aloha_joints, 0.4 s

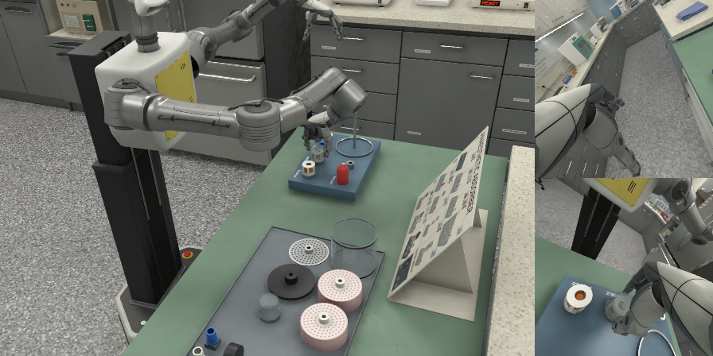R joints 88 25 -75 83 127 -82 -84, 539 72 87, 0 1 -100, -91 41 1, 31, tips 13 17 134, 16 83 135, 7 47 80, -11 43 71. L joints -5 80 38 132 73 -100 50, 443 540 274, -1 -1 -100, -93 -36 1, 104, tips 9 10 133, 25 -112 135, 7 -113 135, -11 -113 131. Torso joints 697. Base. Camera 888 -1304 954, -29 77 -56, 95 31 -7
[-0.086, 1.394, 0.655, 2.300, 1.271, -1.739, 0.878, 1.00, 0.009, 0.010, 0.133, 0.025, -0.112, 0.135, 0.007, -0.113, 0.135, -0.011, -0.113, 0.131, 1.530, 0.439, -1.308, 1.454, 2.223, -1.434, -1.466, 0.30, 0.013, 0.017, 0.134, 0.016, 0.083, 0.135, 0.007, 0.047, 0.080, -0.011, 0.043, 0.071, 0.697, 0.000, 0.000, 0.000]

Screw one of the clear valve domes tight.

[-0.086, 1.394, 0.655, 2.300, 1.271, -1.739, 0.878, 1.00, 0.009, 0.010, 0.133, 0.025, -0.112, 0.135, 0.007, -0.113, 0.135, -0.011, -0.113, 0.131, 1.530, 0.439, -1.308, 1.454, 2.223, -1.434, -1.466, 0.11, 0.014, 0.028, 0.133, 0.017, 0.071, 0.134, 0.007, 0.047, 0.077, -0.011, 0.044, 0.068, 0.697, 0.000, 0.000, 0.000]
